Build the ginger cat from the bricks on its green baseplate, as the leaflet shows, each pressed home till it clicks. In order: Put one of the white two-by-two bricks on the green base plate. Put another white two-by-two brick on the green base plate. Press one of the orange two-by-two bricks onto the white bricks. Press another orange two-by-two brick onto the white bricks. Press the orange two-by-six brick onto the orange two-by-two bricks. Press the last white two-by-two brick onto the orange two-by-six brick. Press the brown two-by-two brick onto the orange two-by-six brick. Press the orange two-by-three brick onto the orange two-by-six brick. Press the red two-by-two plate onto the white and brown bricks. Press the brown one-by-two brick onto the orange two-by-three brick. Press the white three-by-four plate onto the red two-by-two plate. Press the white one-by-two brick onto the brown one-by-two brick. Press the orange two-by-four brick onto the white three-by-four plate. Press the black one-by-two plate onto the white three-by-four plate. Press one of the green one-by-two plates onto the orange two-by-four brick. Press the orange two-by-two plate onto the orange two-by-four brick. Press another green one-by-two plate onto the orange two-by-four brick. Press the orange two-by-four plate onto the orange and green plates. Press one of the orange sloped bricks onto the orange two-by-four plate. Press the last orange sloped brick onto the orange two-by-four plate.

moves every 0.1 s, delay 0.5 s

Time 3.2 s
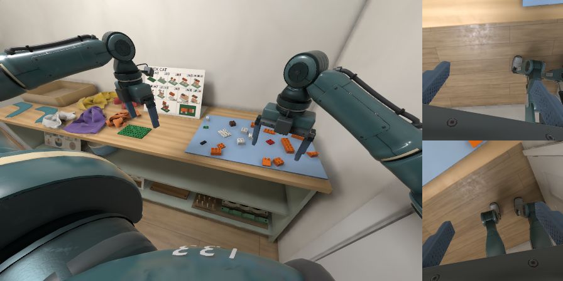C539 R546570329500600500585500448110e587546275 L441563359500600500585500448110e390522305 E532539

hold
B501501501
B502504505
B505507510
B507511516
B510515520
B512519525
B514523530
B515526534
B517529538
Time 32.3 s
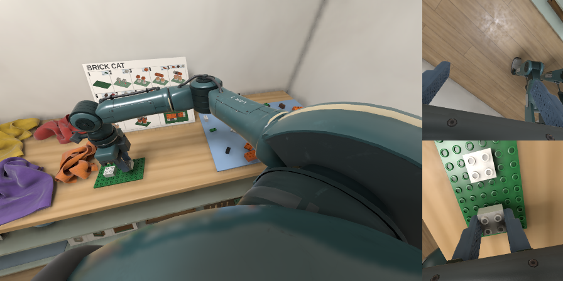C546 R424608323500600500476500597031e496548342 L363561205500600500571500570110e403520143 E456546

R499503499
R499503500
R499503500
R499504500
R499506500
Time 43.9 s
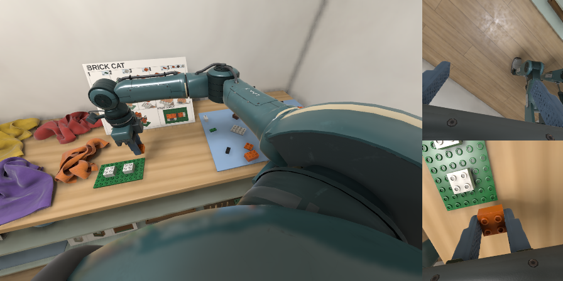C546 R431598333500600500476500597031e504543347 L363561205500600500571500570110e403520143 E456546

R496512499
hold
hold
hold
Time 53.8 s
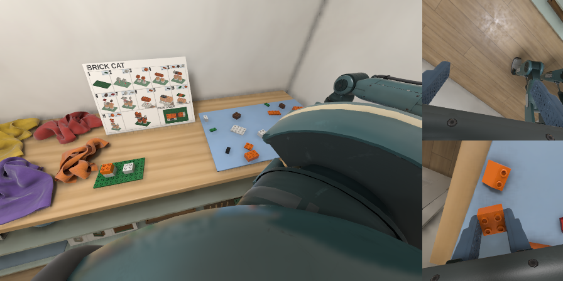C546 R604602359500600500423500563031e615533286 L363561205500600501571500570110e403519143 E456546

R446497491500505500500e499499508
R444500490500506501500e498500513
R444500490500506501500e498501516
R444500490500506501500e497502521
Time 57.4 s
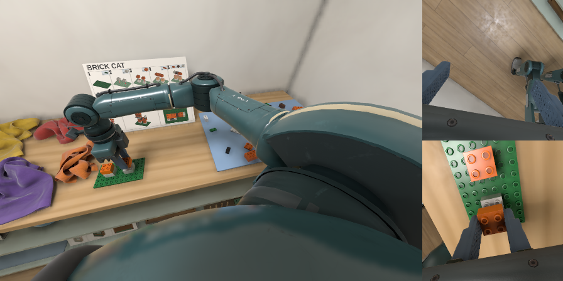C546 R425603323500600500476500597031e497546343 L363561205500600500571500570110e403519143 E456546

R498505500
R498504500
R499503500
R499503500
R499505500
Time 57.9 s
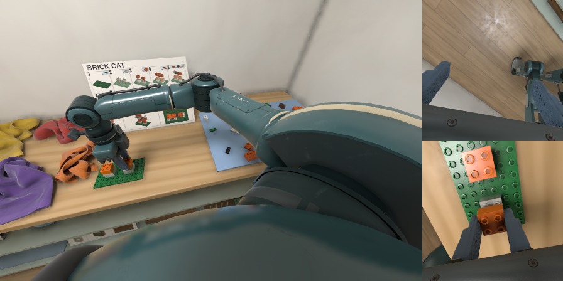C546 R424604323500600500476500597031e497547343 L363561205500600501571500570110e403520143 E456546

R499508500
R500510500
R500511500
R500510500
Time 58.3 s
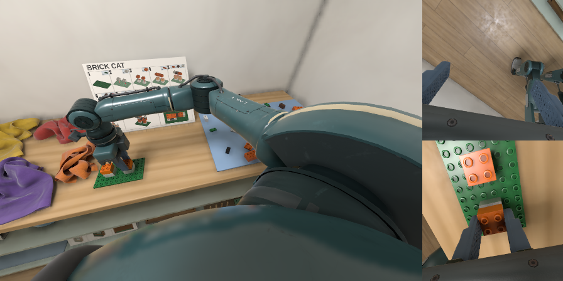C546 R424605323500600500477500597031e497548342 L363561205500600501571500570110e403520143 E456546

R500509500
R500505500
R500502500
R500501500
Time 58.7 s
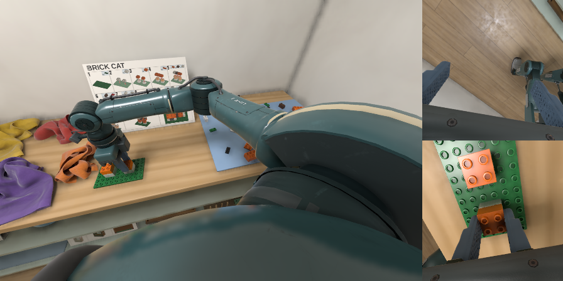C546 R423607323500600500477500597031e496549342 L363561205500600501571500570110e403520143 E456546

hold
hold
R500501500500500499515
R500501500500500499510
R500500500
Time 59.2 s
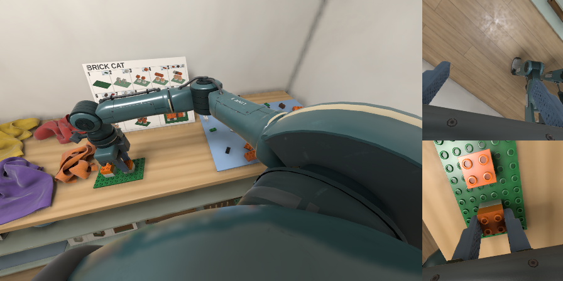C546 R424607323500600500477500597031e496549342 L363561205500600501571500570110e403520143 E456546

hold
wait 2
R500490500
R503480501500501501505
R515477506500504501500e516485511
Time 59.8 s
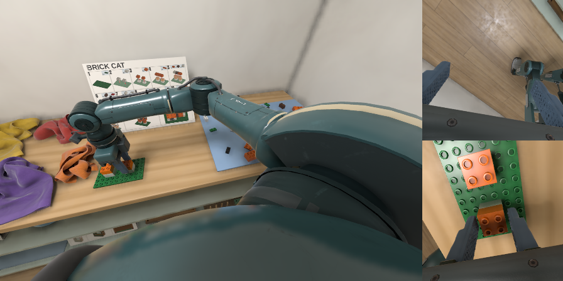C546 R424607323500600500476500597041e496549342 L363561205500600501571500570110e403520143 E456546

R531481511500507500500
R543489516500509499500
R549497518499510499500
R552501519499511500500
R553501519500511500500
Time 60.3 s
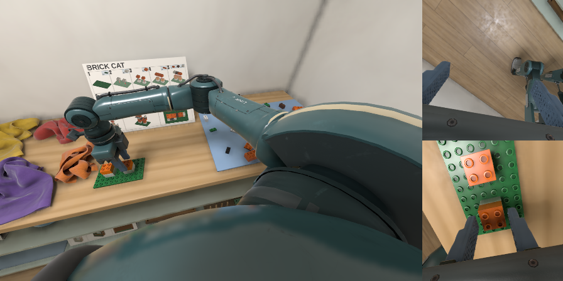C546 R424603323500600500477500597045e497547342 L363561205500600501571500570110e403520143 E456546

R552500519500511499500
R553501519500511499500
R553501518499511499500e554497500
R553501519499511500500e556493496
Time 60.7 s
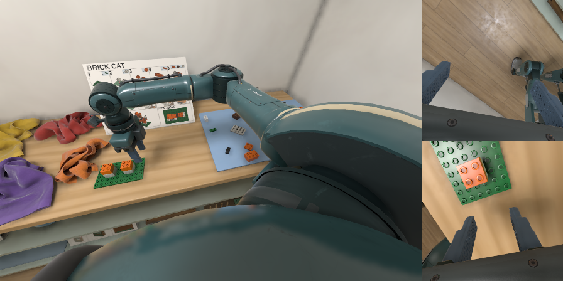C546 R440598329500600500489500599046e512544350 L363561205500600501571500570110e403520143 E456546

R552500519500510500500
R552501519500510499500
R552501519500511499500
R552500519500511500500
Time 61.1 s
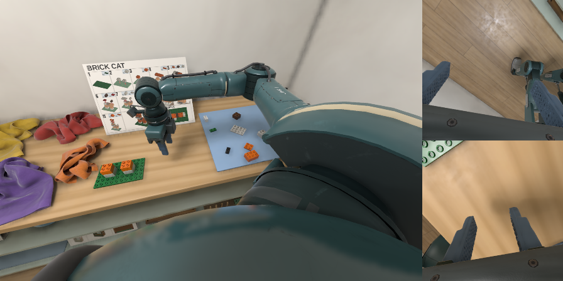C546 R462598338500600500505500600046e536544354 L363561205500600501571500570110e403520143 E456546

R552500519500511500500
R552501519500511499500
R551501518500511499500
R552500519500511499500
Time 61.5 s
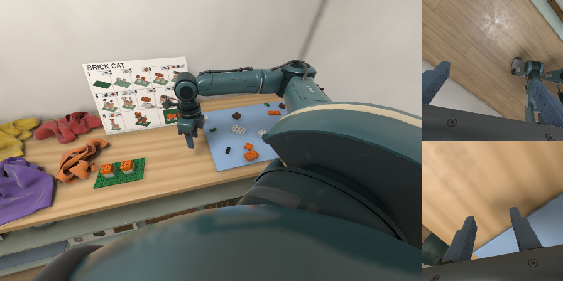C546 R485598346500600500521500598046e560542351 L363561205500600501571500570110e403520143 E456546

R552500519500511500500
R553500519500511500500
R552500519500511500500
R552500519500510499500e521496474
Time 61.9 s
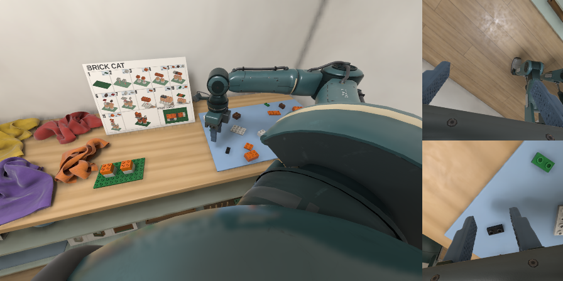C546 R507598354500600500537500593046e581540341 L363561205500600501571500570110e403520143 E456546

R553501519500511499500e517497476
R552501518500511500500e515498477
R553501518500511500500
R552500519500511499500
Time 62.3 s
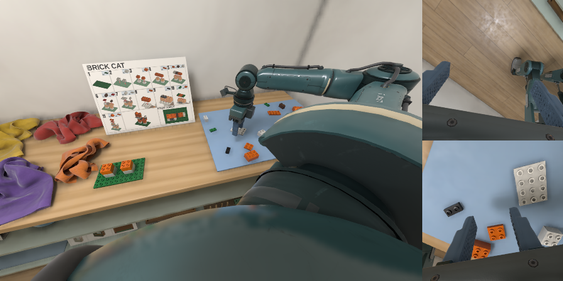C546 R529598363500600500551500586046e596536329 L363561205500600501571500570110e403520143 E456546

R552500519500511499500
R553500519500511499500
R553500519500511500500
R552500519501511500500e501502499
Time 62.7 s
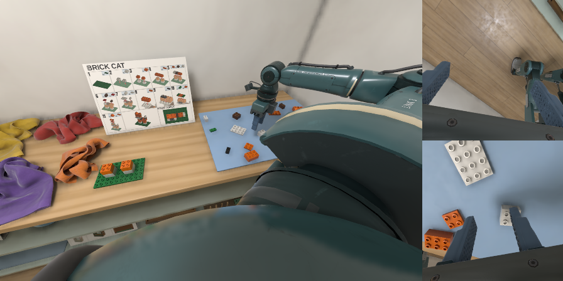C546 R551598371500600500564501576046e603535318 L363561205500600501571500570110e403520143 E456546

R552501518501511499500e499503503
R551501518500510499500e497505506
R548504517500510499500
R543507516501509499500
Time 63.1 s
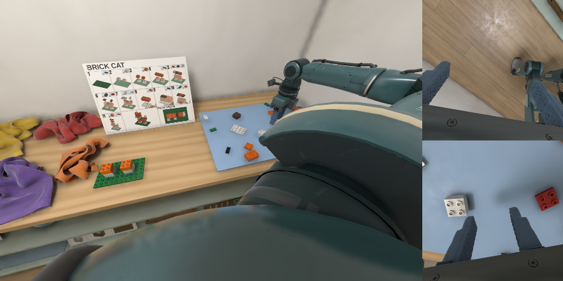C546 R573598379500600499576501565046e606533313 L363561205500600501571500570110e403520143 E456546

R530512511501506499500
R517514507500503499500
R507510504
R501504501500501500500
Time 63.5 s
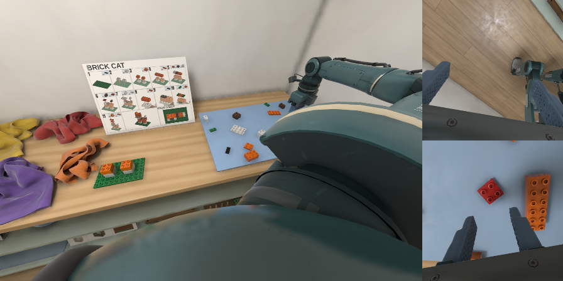C546 R595599388500600500585501552046e606534314 L363561205500600501571500570110e403520143 E456546

hold
hold
R500508500
R501516500
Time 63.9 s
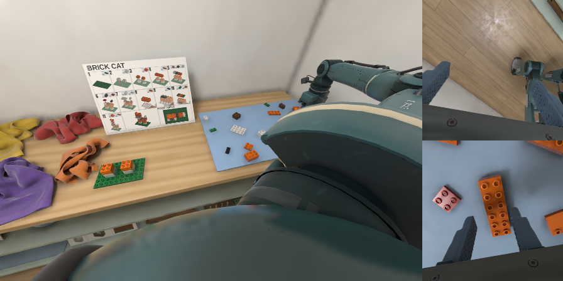C546 R608603393500600500590500544046e603536319 L363561205500600501571500570110e403520143 E456546

R501516500
R500512500
R500506500
hold
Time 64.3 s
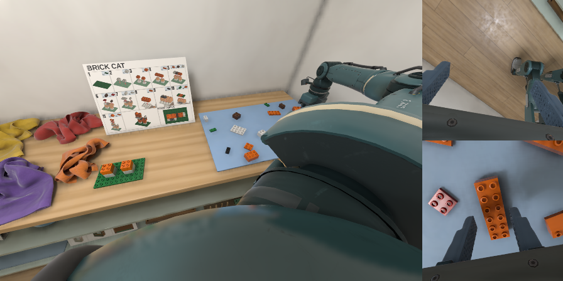C546 R609604393500600500590500543046e603536319 L363561205500600501571500570110e403520143 E456546

hold
R500500500500500500460
R500500500500500500460
R500500500500500500460
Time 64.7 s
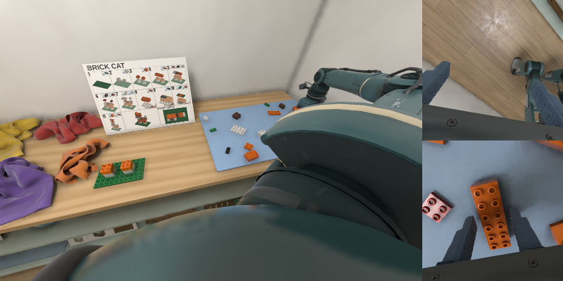C546 R609610393500600500590500543046e602537321 L363561205500600501571500570110e403520143 E456546

R500500500500500500464
hold
hold
hold
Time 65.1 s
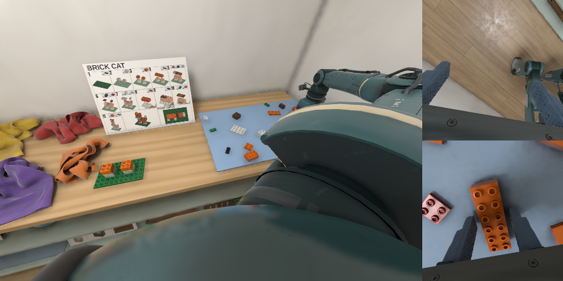C546 R609611393500600500590500543041e602537321 L363561205500600501571500570110e403520143 E456546

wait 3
R500490500
R500481500
R500478500
R499480500
R500487500
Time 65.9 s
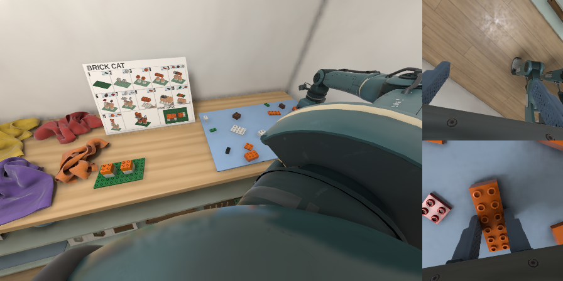C546 R609611393500600500590500543031e602537321 L363561205500600501571500570110e403520143 E456546

hold
hold
hold
R494493498500499500500
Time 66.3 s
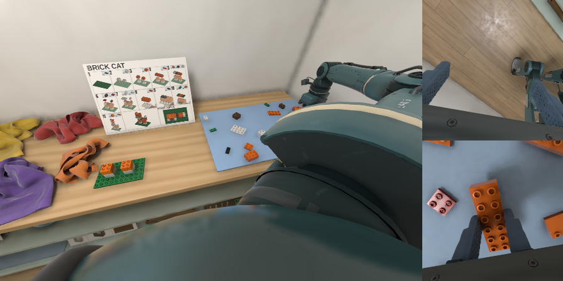C546 R609603393500600500590500543031e603536320 L363561205500600501571500570110e403520143 E456546

R486486496500497500500
R472486490500494500500
R459492485500492500500
R450496482500490500500
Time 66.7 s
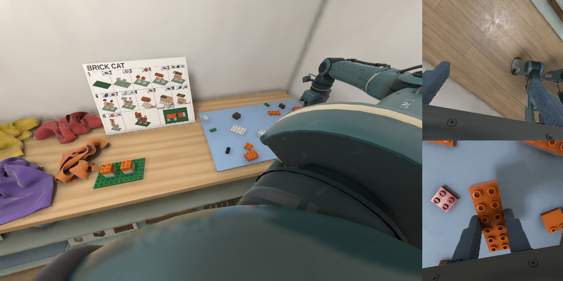C546 R609601393500600500590500543031e603535319 L363561205500600500571500570110e403520143 E456546

R447498481500489501500e504500493
R447499481499489501500e502501496
R447500481499490501500e500501500
R446500482500489501500e498501504
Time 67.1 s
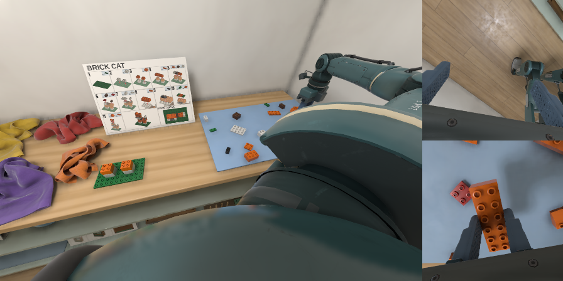C546 R601597390500600500587500549031e605534316 L363561205500600500571500570110e403520143 E456546

R445499482500489500500e496501508
R447499482499489500500e495503511
R446499481499489501500
R447499481500489501500
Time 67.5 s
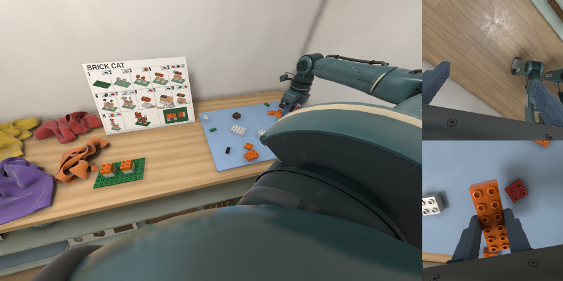C546 R579595382500600500579500561031e607533312 L363561205500600500571500570110e403520143 E456546

R447499481500490500500
R447500481499490500500
R446499482499489501500
R446499481500489501500
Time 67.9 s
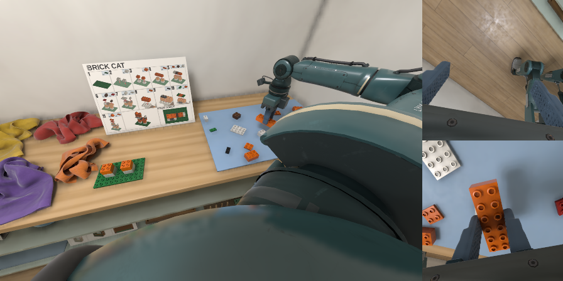C546 R556595373500600500568500573031e605534315 L363561205500600500571500570110e403520143 E456546

R447499481500489500500
R447499481500489500500
R447499482500489501500
R447499481500489501500e458507529
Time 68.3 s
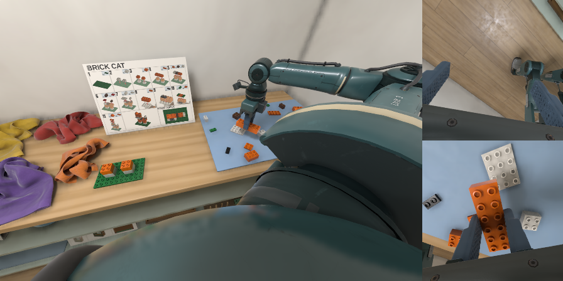C546 R534595365501600500556500583031e599535324 L363561205500600500571500570110e403520143 E456546

R447500481500490500500e453504528
R446499481500490500500
R447499481500489500500
R447499481500489501500
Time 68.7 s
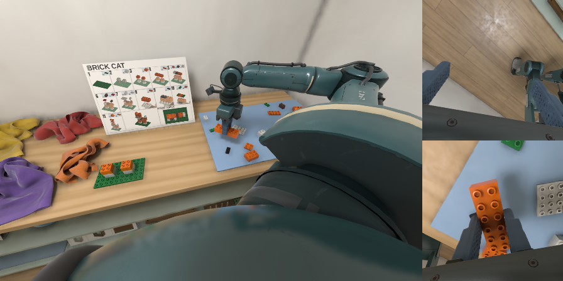C546 R512594357500600500542500591031e586539337 L363561205500600500571500570110e403520143 E456546

R448499481500489501500
R447499481500489500500
R446499481500489500500
R447499481500490501500e446498500
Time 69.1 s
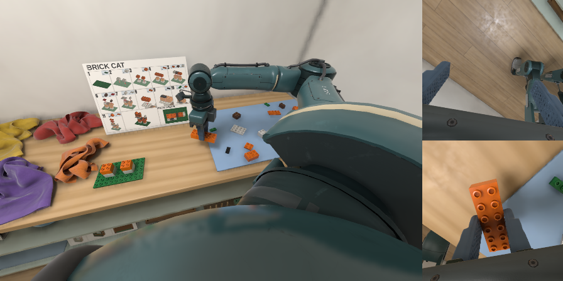C546 R489594348501600500527500596031e567541349 L363561205500600500571500570110e403520143 E456546

R447499481500490501500
R447499481500489501500
R447499481500489500500
R447499482500489501500
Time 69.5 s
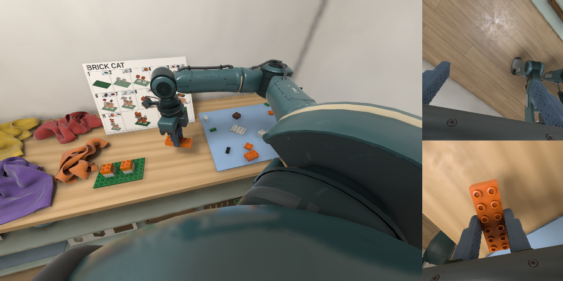C546 R467593340501600500511500599031e543543354 L363561205500600500571500570110e403520143 E456546

R448499482500489501500
R450501482500490501500
R454504483500491501500
R469511489501494501500e471502481
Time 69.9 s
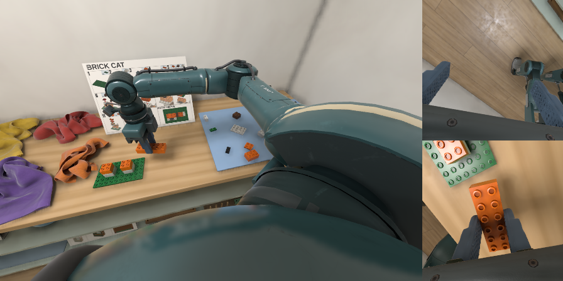C546 R444593331501600500495500600031e519542352 L363560205500600500571500570110e403520143 E456546

R485516496501497501500e486504490
R496512500e498503498
hold
R500500501500500500500
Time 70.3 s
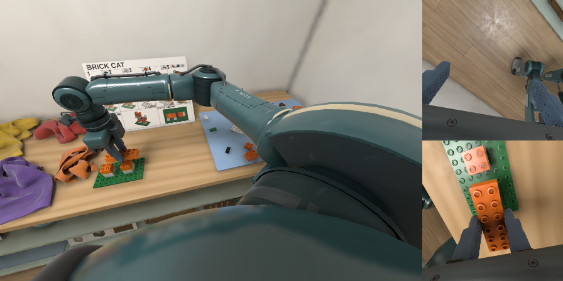C546 R423593323501600499480501598031e497542343 L363560205500600500571500570110e403520143 E456546

hold
hold
hold
R500502500
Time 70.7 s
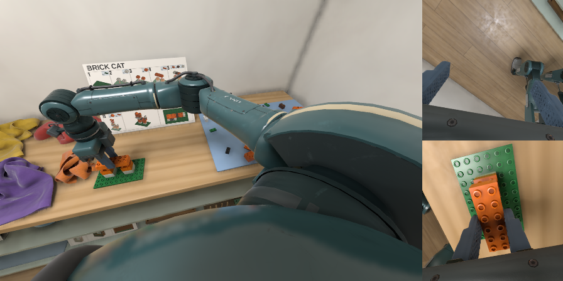C546 R417598321500600500476500597031e490544338 L363561205500600500571500570110e403520143 E456546

R500504500
R499505499
R499504500
R499503500
R499503500
R499506500
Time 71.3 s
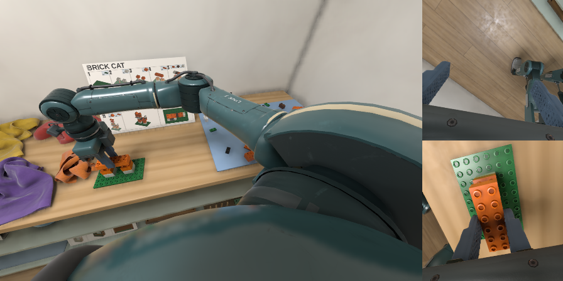C546 R416598321500600500476500597031e490544338 L363561205500600501571500570110e403520143 E456546

R499511500
R499515500
R499519500
R500520500
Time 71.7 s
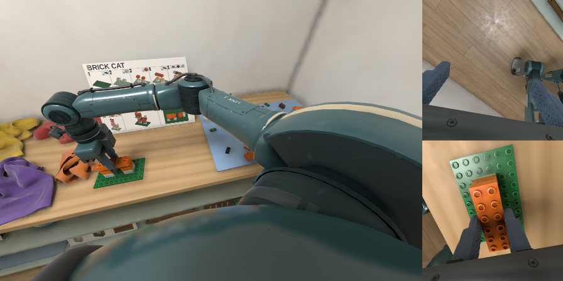C546 R416600321500600500476500597031e489545337 L363561205500600501571500570110e403520143 E456546

R500515500
R500505500
R500499500
R500498500
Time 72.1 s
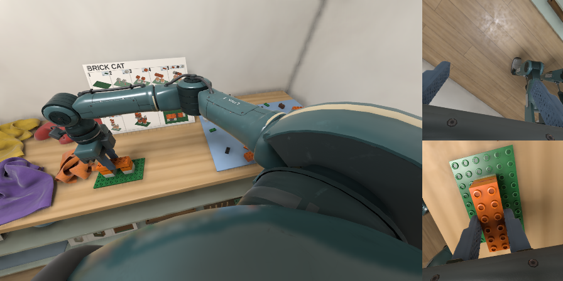C546 R415601321500600500476499597031e489546337 L363561205499600501571500570110e402520143 E456546

hold
hold
R500499500
hold
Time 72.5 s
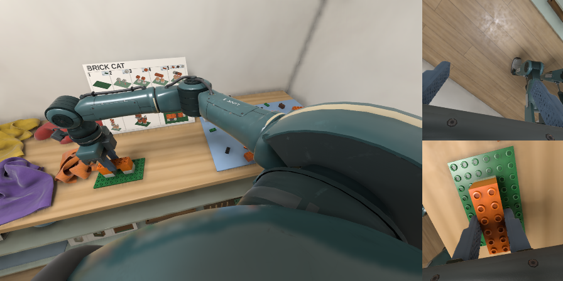C546 R415602321499600500476500597031e489546337 L363561205500600501571500570110e403520143 E456546

hold
R500500500
R500501500500500500515
R500502500500500500510
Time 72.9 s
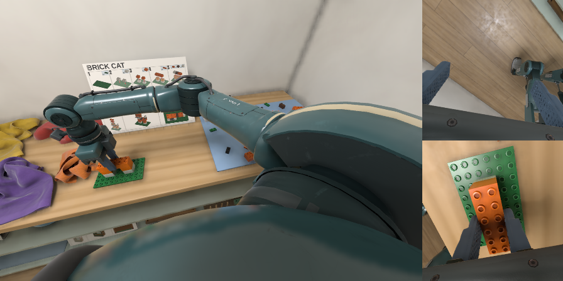C546 R416602321500600500476500597031e489546337 L363561205500600500571500570110e403520143 E456546

hold
hold
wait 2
R500490500
R503480501500500500505
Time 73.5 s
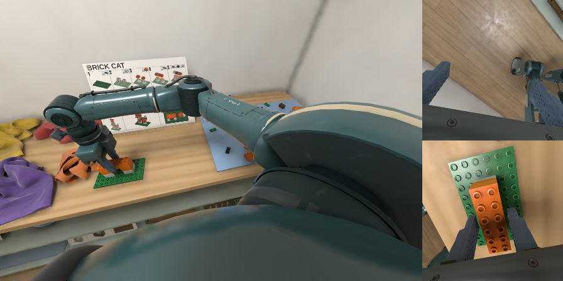C546 R416602321500600500476500597041e489546337 L363561205500600500571500570110e403520143 E456546

R515477505500499500500
R530481511500498500500
R542490515500497500500e538495524
R549498517500497500500e547496525
R552502517499497499500
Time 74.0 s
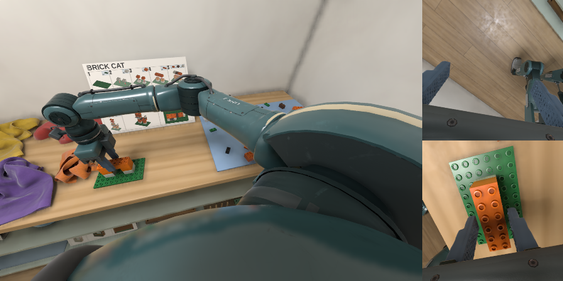C546 R416599321500600500476500597041e489546337 L363561205500600501571500570110e403520143 E456546

R552503518499496499500
R552503518500496499500
R553503518500497499500
R553503517500497499500
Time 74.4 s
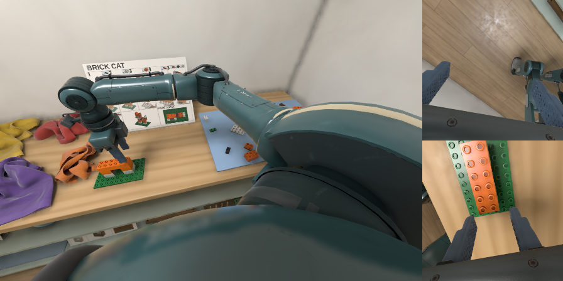C546 R430593326499600501473499596046e500543344 L363561205500600501571500570110e403520143 E456546

R553503517499496499500
R552503518499496500500
R553503518500497500500
R552503517500497499500e554493490
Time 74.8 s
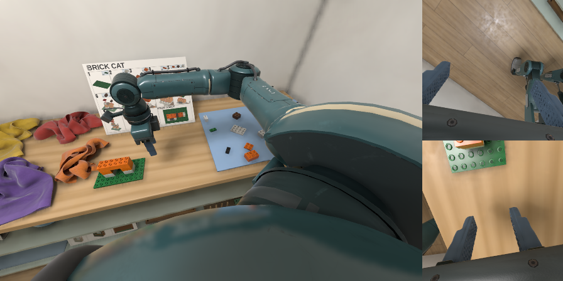C546 R452594334500600501468499595046e521543353 L363561205500600501571500570110e403520143 E456546

R552502518500497499500 Le500499500
R552502518500496499500
R552503518500496499500
R553503518500497499500
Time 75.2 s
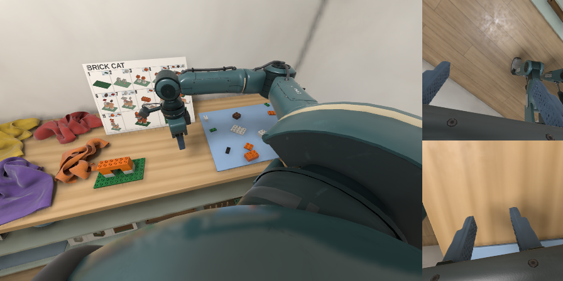C546 R474595342499600500463500593046e545543354 L363561205500600501571500570110e403520143 E456546

R552502518500497500500
R552502517500497500500
R553502518500497499500
R552502518500496499500
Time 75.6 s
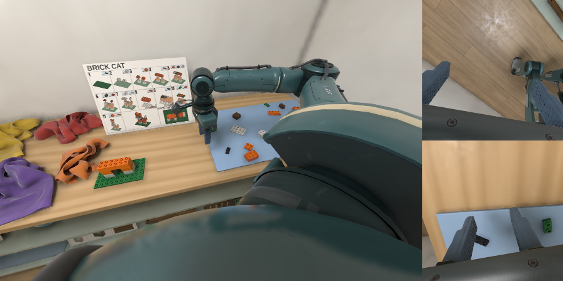C546 R496597349500600500458500591046e568540348 L363561205500600501571500570110e403520143 E456546

R552503517500496500500
R552503517500497500500
R551503517500497499500
R548506516500497499500e514498479
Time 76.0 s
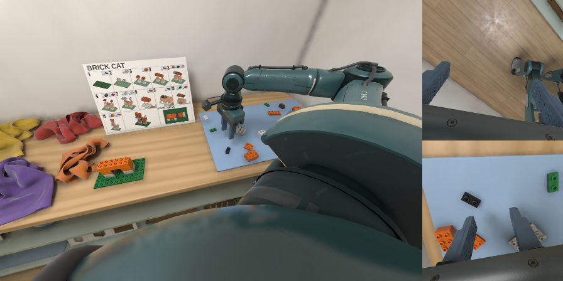C546 R518597357500600500454500589046e588538336 L363561205500600501571500570110e403520143 E456546

R542509514500497500500
R530513510
R517515505
R507510502
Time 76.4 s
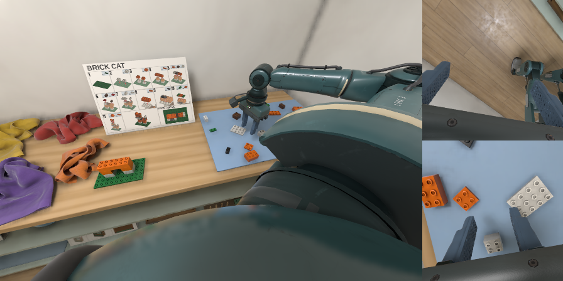C546 R540599365500600500450500586046e600535323 L363561205500600501571500570110e403520143 E456546

hold
hold
hold
R500505500500499500500
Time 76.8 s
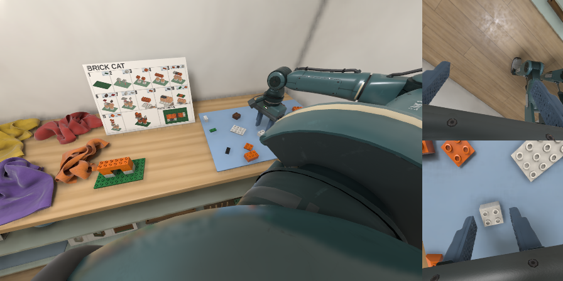C546 R555603370499600500447500585046e605534316 L363561205500600501571500570110e403520143 E456546

R501511500
R502513500
R502512500
R501509500
R500507500
